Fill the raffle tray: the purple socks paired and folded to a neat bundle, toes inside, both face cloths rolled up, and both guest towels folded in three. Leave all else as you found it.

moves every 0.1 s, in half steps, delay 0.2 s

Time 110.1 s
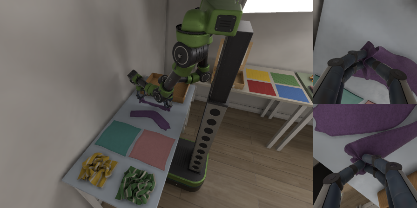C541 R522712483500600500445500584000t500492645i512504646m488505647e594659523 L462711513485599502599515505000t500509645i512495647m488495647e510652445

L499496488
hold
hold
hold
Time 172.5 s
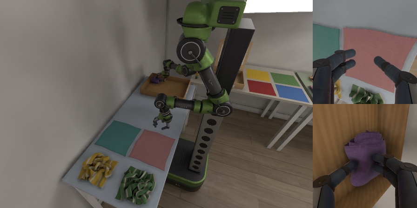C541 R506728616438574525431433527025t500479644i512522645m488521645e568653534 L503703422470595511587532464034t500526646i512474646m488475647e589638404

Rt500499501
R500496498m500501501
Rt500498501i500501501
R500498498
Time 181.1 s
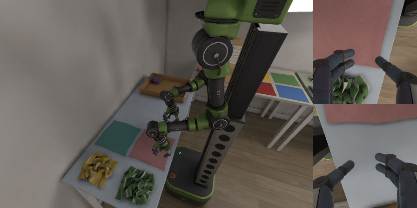C541 R524715441490599505408488537040t500471646i512528646m488528646e588643486 L505721378493600503592508463039t500529646i512472646m488472647e575639382

R496532416493500489500 L500516486497500494500
R495536424493500491500 L501516490497500494500
R496540432495500491500 L501516490497500494500
R496536444495500493500 L503514492497498494500
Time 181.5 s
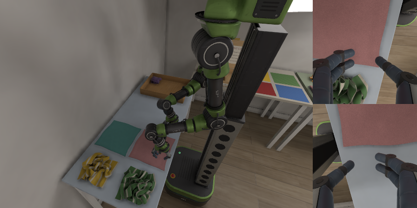C541 R523720425496600502407496537040t500471646i512528646m488528646e578643479 L504723375496600501593504462039t500529646i512472646m488472647e572640383

R497528460 L503512494
R499516476
R501508490498500498500 L502502500500500498500
hold
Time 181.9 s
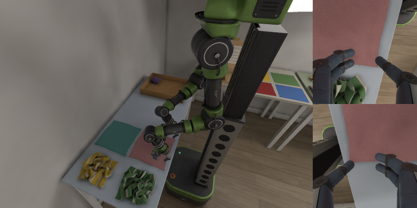C541 R523726417500600501407499537040t500471646i512528646m488528646e571641473 L504726374499600500593501463039t500529646i512472646m488472647e570640383

hold
hold
hold
hold
hold
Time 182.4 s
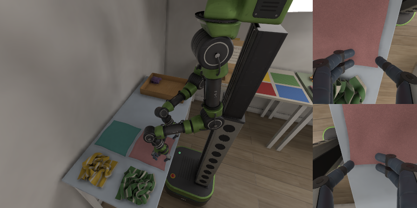C541 R523726417500600500407500537040t500471646i512528646m488528646e571641473 L505726374500600500593500463039t500529646i512472646m488472647e570641383

R504500504
hold
hold
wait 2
R500504500 L502504500
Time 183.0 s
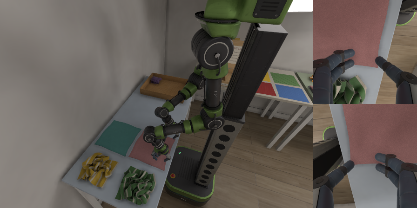C541 R523726417500600500407500537040t500471646i512528646m488528646e571641473 L505726374500600500593500463039t500529646i512472646m488472647e570641383

R500510498 L502510500
R500518498 L502518498
R502524496 L500524498
R502526496 L500528498
R502526496500500502500 L502528498
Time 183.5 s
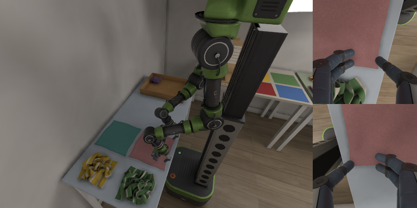C541 R523729417500600500407500537040t500471646i512528646m488528646e570641472 L504729373500600500593500463039t500529646i512472646m488472647e568641384

R500524496 L502524498
R500518498 L500520498
hold
R502504502
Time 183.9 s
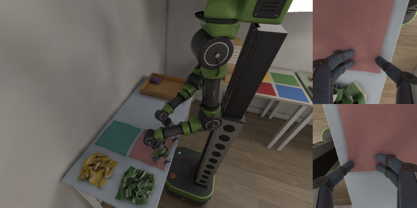C541 R522733416500600500407500537040t500471646i512528646m488528646e568640470 L504733373500600500593500463039t500529646i512472646m488472647e567641384

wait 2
R502502500
L502502500m500499500
R502502500
R502502502 L502504500
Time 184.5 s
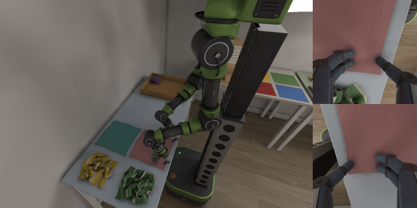C541 R522734416500600500407500537040t500471646i512528646m488528646e567640470 L504734373499600500593501463039t500529646i512472646m488472647e566641384

R502504502
hold
hold
Li500499500
Rm500500501 Lt500500499
Ri500501501
Li500499501
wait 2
Rt500505500i500494500m500494500 Lt500497500i500505500m500504500
Lt500496501
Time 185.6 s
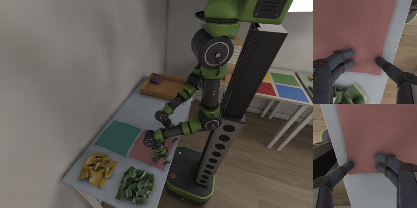C541 R522734416499600500407499537040t500471646i512528647m488528647e567640470 L504734373499600500593501463039t500529645i512472647m488472646e566641384

Rt500505500i500494500 L502504500i500505500m500505500
Rt500505500i500494500m500494500 Lt500496500i500505500m500504500
Rt500505500i500494500m500494500 Lt500495500i500505500m500504500
Rt500505500i500494500m500494500 L504502502t500495500i500505500m500504500
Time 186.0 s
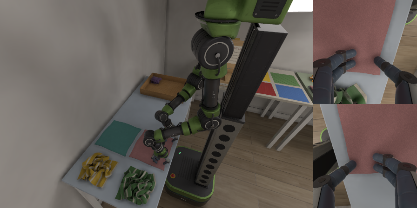C541 R522734416499600500407499537029t500476646i512522647m488522647e567640470 L504734373499600500593501463031t500525646i512476647m488476646e566641384

Rt500505500i500494500m500494500 Lt500495500i500505500m500504500
R502504502t500505500i500494500m500495500 Lt500495500i500505500m500504500
Rt500505500i500494500m500495500 L504504500t500495500i500505500m500504500
Rt500505500i500494500m500495500 Lt500495500i500505500m500504500
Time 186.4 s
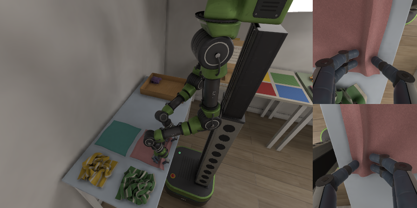C541 R522734416499600500407499537017t500482645i512516647m488516647e567640470 L504734373499600500593501463021t500519645i512481647m488480646e566641384

Rt500505500i500494500m500495500 Lt500495500i500505500m500504501
Rt500505500i500494499m500495500 Lt500495500i500505500m500504501
Rt500505500i500493499m500494500 Lt500495500i500505500m500504500
Rt500506500m500494500 Lt500495500i500505500m500505500
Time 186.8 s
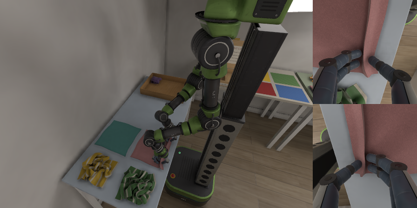C541 R522734416499600500407499537007t500487646i512510647m488511647e567640470 L504734373499600500593501463011t500513645i512486647m488484647e566641384

Rt500501499i500494499m500493499 Lt500495500i500505500m500505500
Ri500493499m500498499 Lt500495500i500505500m500505500
R504504502t500501499 Lt500494500i500506500m500505500
Rt500503499i500498499m500496499 L504504500t500498499i500502499m500506499
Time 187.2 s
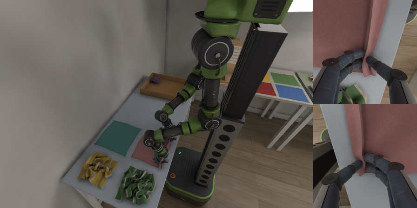C541 R522734416499600500407499537004t500487646i512507647m488509648e567640470 L504734373499600500593501463004t500510646i512489647m488487647e566641384

Rt500509497i500494497m500492497 L504504500t500494497i500505498m500504498
R504504502t500515494i500490495m500487495 Lt500487494i500510496m500509496
Rt500518492i500486493m500485493 Lt500482491i500514494m500513494
Lt500480491i500516494m500514495
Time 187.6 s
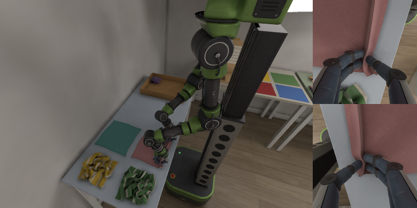C541 R522734416499600500407499537001t500489645i512506647m488508647e567640470 L504734373499600500593501463003t500509646i512490647m488489647e566641384

Li500515494
Lt500481491
hold
R502506502
hold
hold
R504504502
hold
L502506500
L502504500
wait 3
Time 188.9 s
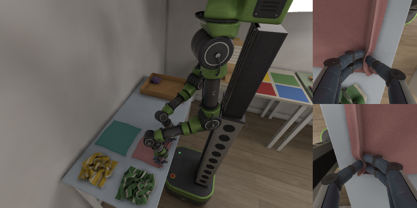C541 R522734416499600500407499537000t500489645i512506647m488507646e567640470 L504734373499600500593501463001t500509646i512490647m488490647e566641384

hold
hold
hold
R502506504
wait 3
R498500504500502502500 L498500502500500502500
R495494507502502504500 L494494505500500504500
R485484510503500508500 L485484508503502508500
R477474513505500509500 L477474509503502510500
R470466516505500511500 L471464511505500511500
